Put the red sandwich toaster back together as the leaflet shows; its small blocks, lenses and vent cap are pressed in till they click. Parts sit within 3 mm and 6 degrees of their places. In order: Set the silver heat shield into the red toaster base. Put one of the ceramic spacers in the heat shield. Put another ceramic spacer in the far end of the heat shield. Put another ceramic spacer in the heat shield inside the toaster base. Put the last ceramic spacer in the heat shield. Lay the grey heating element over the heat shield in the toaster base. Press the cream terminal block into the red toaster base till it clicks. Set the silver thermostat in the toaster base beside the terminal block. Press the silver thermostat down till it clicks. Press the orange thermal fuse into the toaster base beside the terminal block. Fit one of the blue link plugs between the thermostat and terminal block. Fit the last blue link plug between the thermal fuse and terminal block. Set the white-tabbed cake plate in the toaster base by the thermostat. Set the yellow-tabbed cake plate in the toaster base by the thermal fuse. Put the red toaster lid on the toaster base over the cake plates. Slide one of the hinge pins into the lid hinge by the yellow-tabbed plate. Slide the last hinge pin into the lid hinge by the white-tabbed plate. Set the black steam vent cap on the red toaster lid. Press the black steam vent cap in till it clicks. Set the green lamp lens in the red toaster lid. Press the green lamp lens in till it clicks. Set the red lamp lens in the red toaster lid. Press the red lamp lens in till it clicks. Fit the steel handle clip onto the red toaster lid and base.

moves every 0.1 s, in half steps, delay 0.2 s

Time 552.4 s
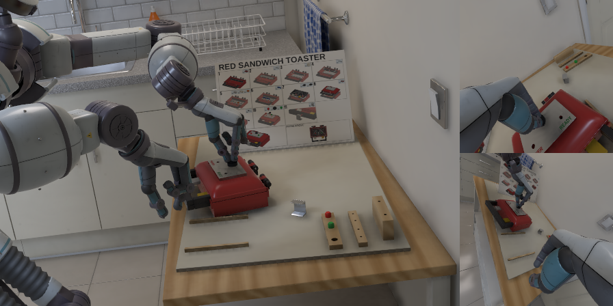C520 R453639558500600500576500565006t522539653i524578655m508554593e346579470 L482652657506600501400506500000t521451653i525435655m509446592e435591772

L500532502t502486495i502517493m500500496
L500536502t502491497i502512496
L502540504t501496499i501507498m500500499e500508498
L502546504m500500501e498514502
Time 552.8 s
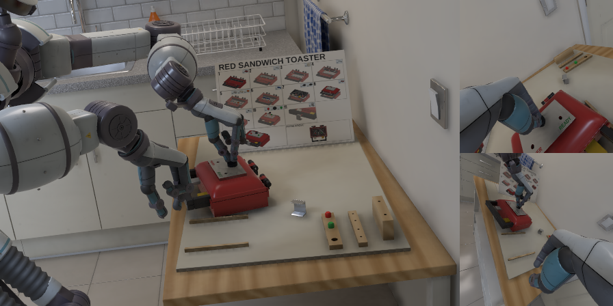C520 R453639558500600500576500565006t522539653i524578655m508554593e346579470 L482652657507600500400507500000t520450652i525436655m509446587e435592772

L504504500500500502500m500500502e500502498
L504502502t502495499e498506502
Lm500500502
Li501507498
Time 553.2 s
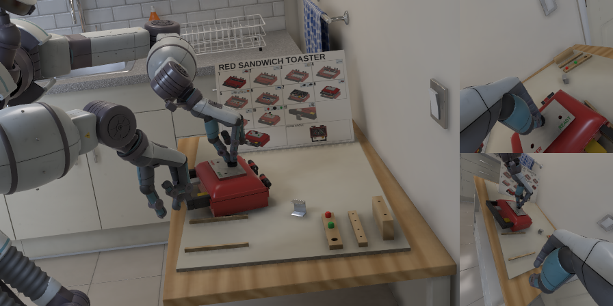C520 R452639558500600500576500565006t522539653i524578655m508554593e346579470 L482652657507600500400507500000t520451653i525436655m509446587e435591772

R498500500 Lt501493498
hold
R504498500t500496500i500503500 L500498504t501495499i501506498
R512484505500502500500 L495478510502502502500t501500499i500500499m500500501
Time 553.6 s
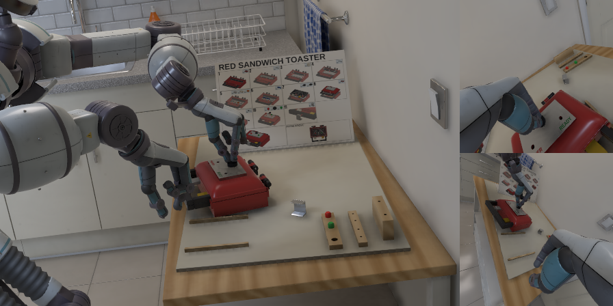C520 R453639558500600500576500565006t522539653i524578655m508554593e346579470 L483652657506600500400506500000t521451653i525436655m509446589e435592772

R525480510500506500500 L488460523502506502500t501508500i499490500m500500503
R549498518500512500500 L474464554500514500500t501512500i498485500m499500504
R570522527500518498500 L460482581500522502500e411476591
R586534535500522498500 L452490597500526504500e386478604
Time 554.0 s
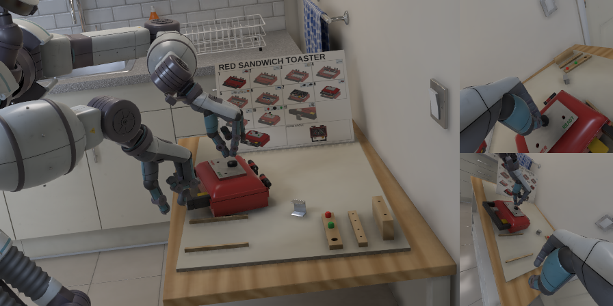C520 R456637559500600500577500563011t522535653i524580655m508554593e349580470 L481648659505600501400505502000t521453653i525434655m509446590e433589774

R593538537500524498500 L452490603500526504500e370482602
R596540535500524496500 L450492602500526502500e358484593
R596540535498524496500 L448492600500526502500e351484583
R596538535498524496500 L448492600500528504500
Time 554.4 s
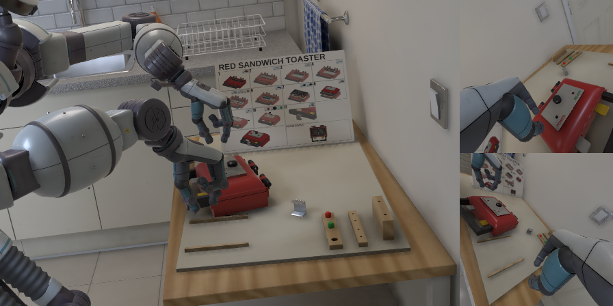C520 R473643565500600501586499551011t522535653i524581655m508554593e368591473 L472645679504600500402504520009t522463653i523421655m508446593e410585795

R596538535498524496500 L450492602500528504500
R596538535498524496500 L450492604500526504500
R596538535500524496500e582544550 L450492602500526504500
R596540535500524496500e580540554 L450490600500526504500
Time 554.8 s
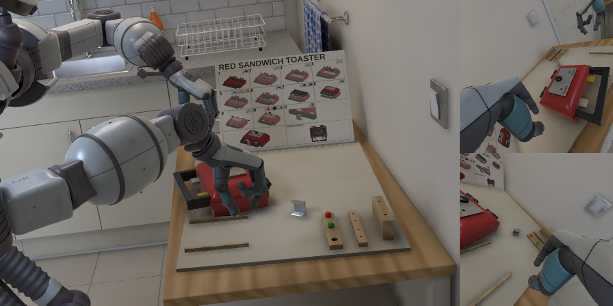C520 R494651573502600501593498536012t522535653i524581655m508554593e388603482 L461643700503600500408503539009t522463653i523421655m508446593e377582811

R596540535498524496500e580540560 L452490601502526504500
R595540537498524496500 L454492599502526504500
R596540535498522496500 L459494591500524504500
R592540533500522496500 L466494572500518502500e422504496
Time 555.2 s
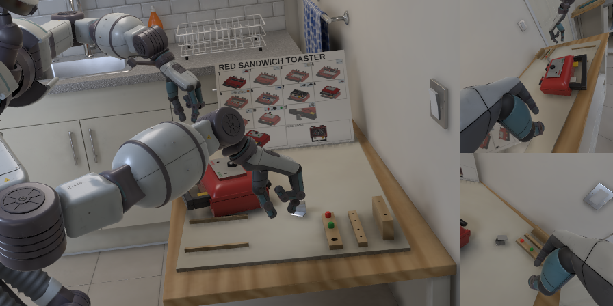C520 R514659580503600501598497519012t522535653i524581655m508554593e406612494 L450641722501600501417501556009t522463653i523421655m508446593e346580816

R582536530500520496500 L478496546500512502500
R564528523498516496500 L490498523
R543520515498512496500
R521512508e515502515
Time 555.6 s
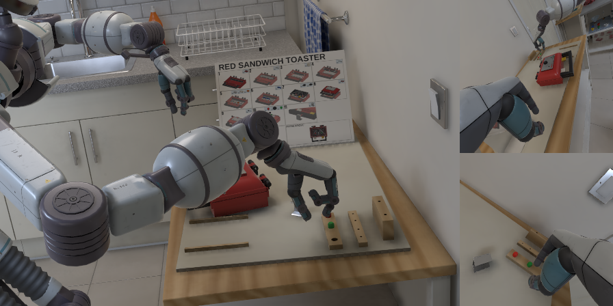C520 R533667587504600501600496503012t522535653i524581655m508554593e420620508 L442639737501600500426500567009t522463653i523421655m508446593e328581815

hold
hold
hold
hold
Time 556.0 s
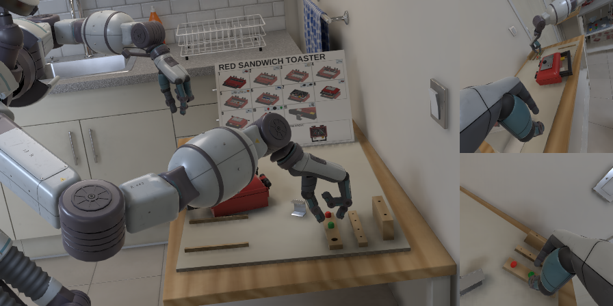C520 R539670589506600500600494498012t522535653i524581655m508554593e424621513 L442639738499600501426499567009t522463653i523421655m508446593e328581815

R500510498
R500518498
R500524498
R500522500
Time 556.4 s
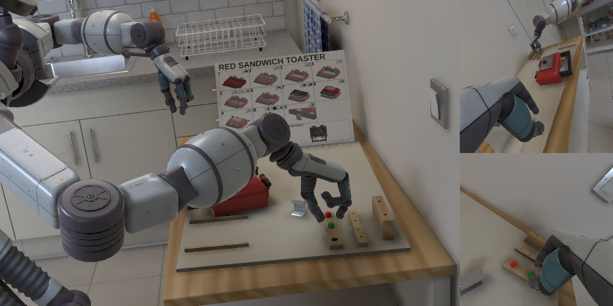C520 R539670589506600500600494498012t522535653i524581655m508554593e424621513 L442639738499600501426499567009t522463653i523421655m508446593e328581815

R500514500
hold
hold
hold
